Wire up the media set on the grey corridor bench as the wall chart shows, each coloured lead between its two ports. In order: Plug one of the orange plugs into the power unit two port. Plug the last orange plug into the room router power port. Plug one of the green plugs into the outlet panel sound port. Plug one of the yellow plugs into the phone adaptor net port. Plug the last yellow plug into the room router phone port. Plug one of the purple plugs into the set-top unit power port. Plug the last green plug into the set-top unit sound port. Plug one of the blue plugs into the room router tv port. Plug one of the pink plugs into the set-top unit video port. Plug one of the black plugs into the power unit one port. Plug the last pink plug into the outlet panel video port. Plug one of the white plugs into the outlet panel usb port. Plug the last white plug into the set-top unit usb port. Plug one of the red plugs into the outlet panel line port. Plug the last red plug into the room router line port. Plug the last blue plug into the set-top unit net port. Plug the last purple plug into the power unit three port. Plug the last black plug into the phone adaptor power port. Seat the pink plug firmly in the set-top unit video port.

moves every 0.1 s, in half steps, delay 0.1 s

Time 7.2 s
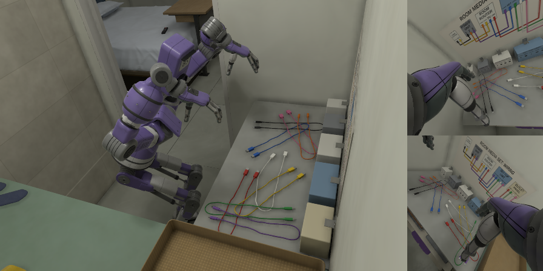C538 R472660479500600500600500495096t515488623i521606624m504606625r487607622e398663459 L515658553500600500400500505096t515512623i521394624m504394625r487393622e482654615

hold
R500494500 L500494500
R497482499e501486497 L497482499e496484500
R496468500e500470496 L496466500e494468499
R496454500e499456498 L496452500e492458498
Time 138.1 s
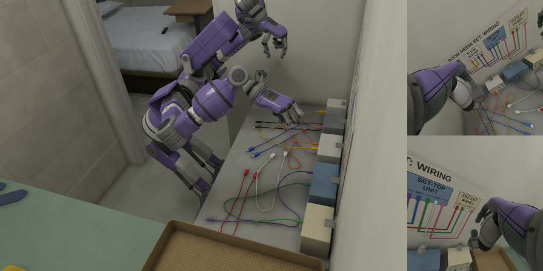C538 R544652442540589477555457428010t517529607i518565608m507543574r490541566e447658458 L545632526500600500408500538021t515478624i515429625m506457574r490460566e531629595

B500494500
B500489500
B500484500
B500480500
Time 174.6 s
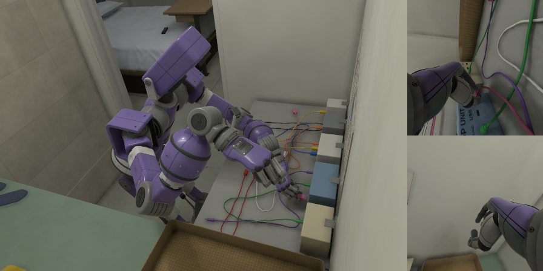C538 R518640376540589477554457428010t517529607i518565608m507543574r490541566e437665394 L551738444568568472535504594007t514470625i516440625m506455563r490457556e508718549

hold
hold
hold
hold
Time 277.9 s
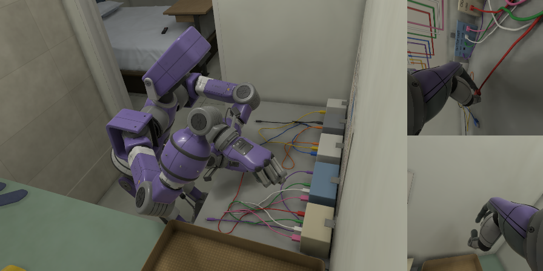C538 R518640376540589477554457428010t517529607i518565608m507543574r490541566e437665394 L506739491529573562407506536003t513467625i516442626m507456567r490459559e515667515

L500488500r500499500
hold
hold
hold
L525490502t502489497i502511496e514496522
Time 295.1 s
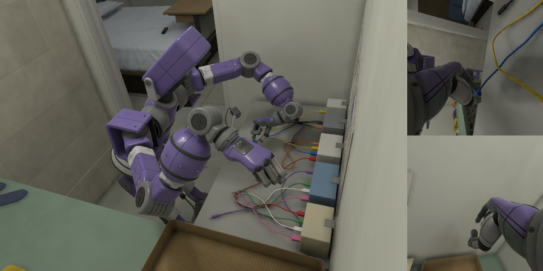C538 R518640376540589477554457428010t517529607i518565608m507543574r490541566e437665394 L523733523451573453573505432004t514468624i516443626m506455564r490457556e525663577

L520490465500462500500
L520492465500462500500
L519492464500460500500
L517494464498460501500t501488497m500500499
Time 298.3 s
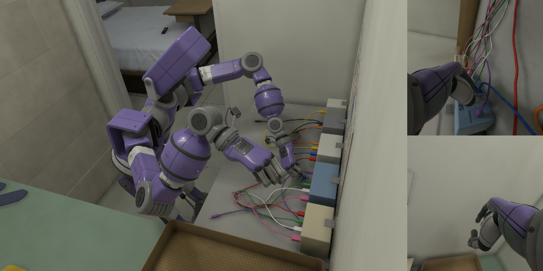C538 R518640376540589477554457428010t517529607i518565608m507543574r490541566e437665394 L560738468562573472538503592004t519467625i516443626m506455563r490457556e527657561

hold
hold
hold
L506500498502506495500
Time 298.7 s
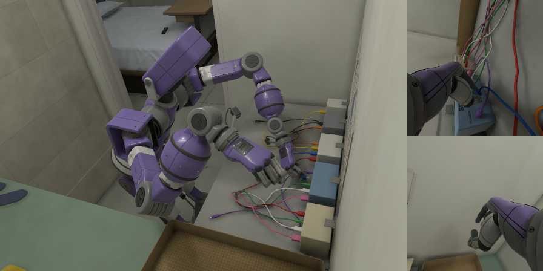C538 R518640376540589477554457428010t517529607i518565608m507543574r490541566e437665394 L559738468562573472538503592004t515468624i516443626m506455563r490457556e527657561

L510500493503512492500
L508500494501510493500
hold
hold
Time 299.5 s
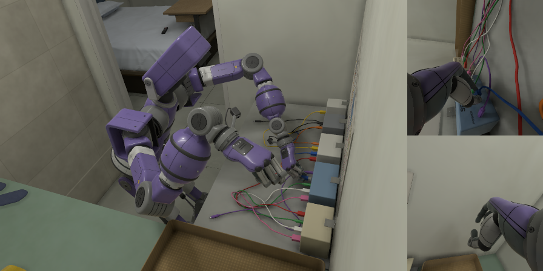C538 R518640376540589477554457428010t517529607i518565608m507543574r490541566e437665394 L561738467564571469544500590004t515468624i516443626m506455563r490457556e527659561

L504500500501496506500
L506500499500496504500
L506502498
L506500498
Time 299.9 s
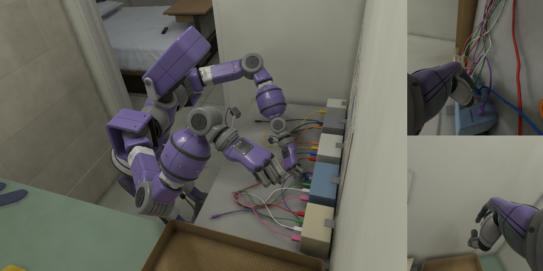C538 R518640376540589477554457428010t517529607i518565608m507543574r490541566e437665394 L562738467562572470542501591004t515468624i516443626m506455563r490457556e527658560

L506500498
L504500498
hold
Lt500489497i502510497
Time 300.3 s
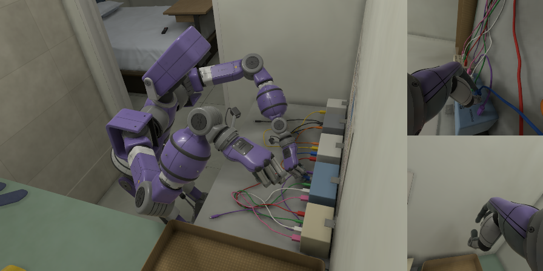C538 R518640376540589477554457428010t517529607i518565608m507543574r490541566e437665394 L563738467562573470542501591004t515468624i516443626m506455563r490457556e527658560

hold
hold
Lt500488497i501511497
Lt500486496i501513496
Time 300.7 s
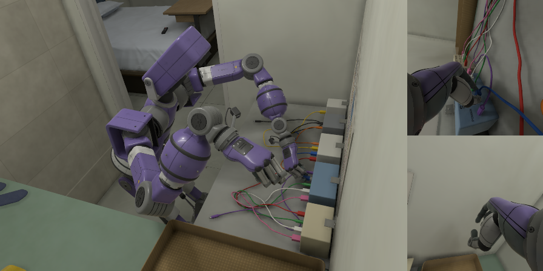C538 R518640376540589477554457428010t517529607i518565608m507543574r490541566e437665394 L563738467562572470542501591004t515468624i517443626m506455563r490457556e527658560

Lt501484495i502515495
Lt501482494i503516493
Lt501480493i503518492
Lt502478492i504520492
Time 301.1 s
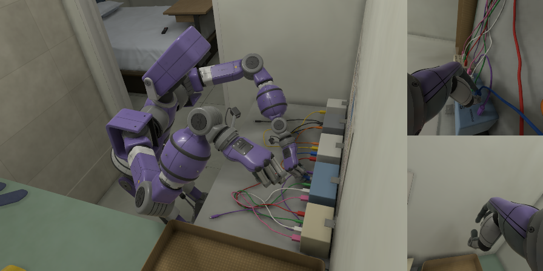C538 R518640376540589477554457428010t517529607i518565608m507543574r490541566e437665394 L563738467562572470542501591004t514468624i516444626m506455563r490457556e527658560

hold
hold
hold
Lt508489497i491512494
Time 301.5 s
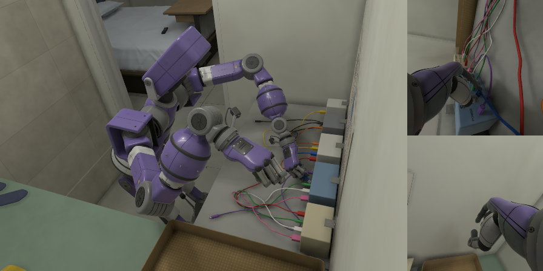C538 R518640376540589477554457428010t517529607i518565608m507543574r490541566e437665394 L563738467562572470542501591000t508461622i528447625m506455563r490457556e527658559

Lt508496500i490507497
hold
Lt509489498i499513496
Lt507484495i501514495
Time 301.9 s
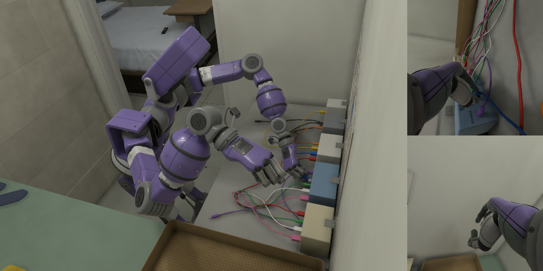C538 R518640376540589477554457428010t517529607i518565608m507543574r490541566e437665394 L562738467562573470542501591003t509468624i517444626m506455563r490457556e527658559

Lt505481494i502515494
L507500501i502516493
L500500504t505481494
L492500506t505482495i501514494
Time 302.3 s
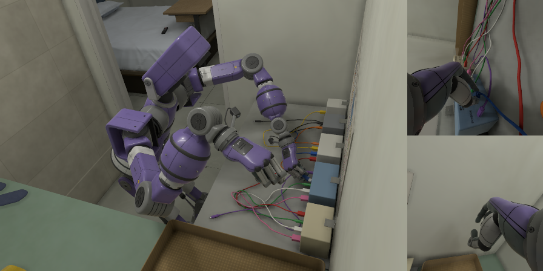C538 R518640376540589477554457428010t517529607i518565608m507543574r490541566e437665394 L562738467562573470542501591002t506467624i517446625m506455563r490457556e527658560

Lt506484496i502514495
L494500502t506489498i502510497
Lt506492499i501507498
Lm500501501r500501501
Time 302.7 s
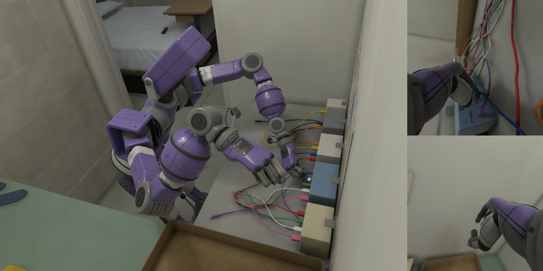C538 R518640376540589477554457428010t517529607i518565608m507543574r490541566e437665394 L561738468562572470542501591003t507468624i517445626m506455563r490457556e527658561

Lt506491498m500501502r500501502
Li501507498
hold
hold
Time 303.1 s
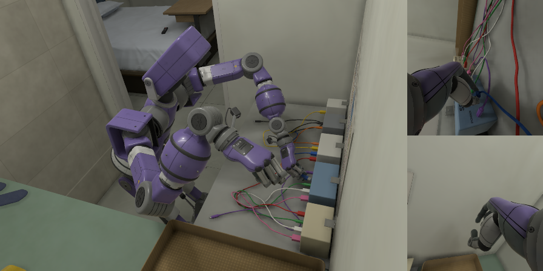C538 R518640376540589477554457428010t517529607i518565608m507543574r490541566e437665394 L561738468562572470542501591003t509468624i516444626m506456565r490458558e527658561

hold
L500500500495490504500
L500502500490482507500
L498504501488476507500
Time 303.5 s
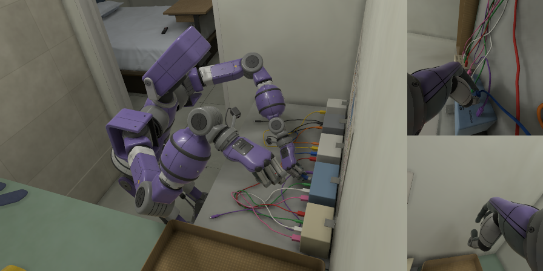C538 R518640376540589477554457428010t517529607i518565608m507543574r490541566e437665394 L560738468562573472536505593003t509468624i516444626m506456565r490458558e527659561

L501502502487478505500
L500500500491486504500
hold
hold
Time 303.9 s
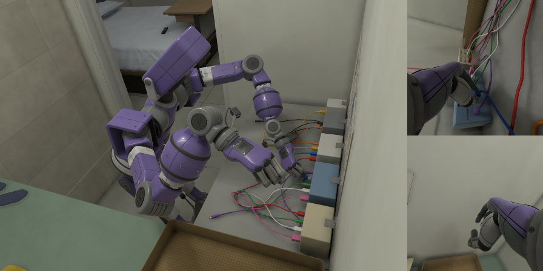C538 R518640376540589477554457428010t517529607i518565608m507543574r490541566e437665394 L561738468563573474526512596003t509468624i516444626m506456565r490458558e527662563

hold
L502498499493496503500
L505498496487492505500
L507500497491492504500
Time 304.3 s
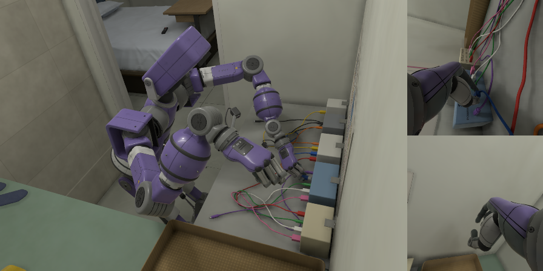C538 R518640376540589477554457428010t517529607i518565608m507543574r490541566e437665394 L561738468562573473523517596003t509468624i516444626m506456565r490458558e527665565

L507498495
L507498495
hold
L504500498
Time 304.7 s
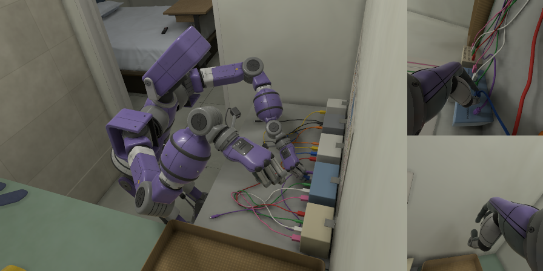C538 R518640376540589477554457428010t517529607i518565608m507543574r490541566e437665394 L562738467562573473521518596003t509468624i516444626m506456565r490458558e527665564

hold
hold
hold
L500502500t502486496i502512495m500500501r500501501
Lt502480493i503518492
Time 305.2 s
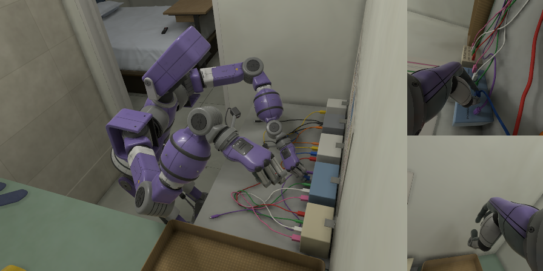C538 R518640376540589477554457428010t517529607i518565608m507543574r490541566e437665394 L562738467562573473521518596003t509468624i516444626m506456565r490458558e527665564

L501502497t502478493i503519492m500500499r500500499
L503502497t502478493
L507500495t503475491i502521491m500499498r500499498
L509500496t503472489i501523489
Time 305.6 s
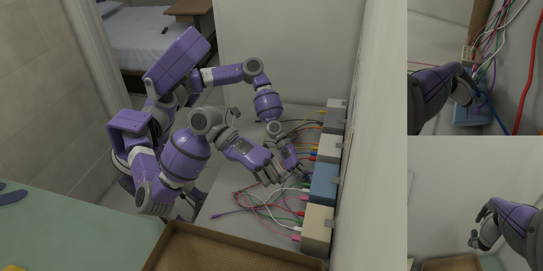C538 R518640376540589477554457428010t517529607i518565608m507543574r490541566e437665394 L563738467562573473521518596001t508467624i519446626m506456564r490458557e527666564

L511500495t504468486i502526486r500499499
L516500496t505465484i504531483m500500499
L519500494t506462481i505534479
L521498493t507461480i505534478
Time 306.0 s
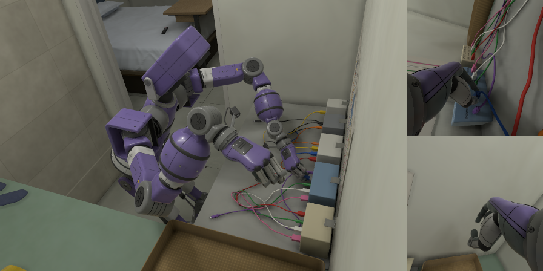C538 R518640376540589477554457428010t517529607i518565608m507543574r490541566e437665394 L563739467562574473521518596000t504466623i518448625m506455563r490457556e527666564

L519500494t514462482i504527483
L514502498t520485495i503513491
L508502499t512494499i499495506
L508500499t508522512i494470518m500503512r500503510
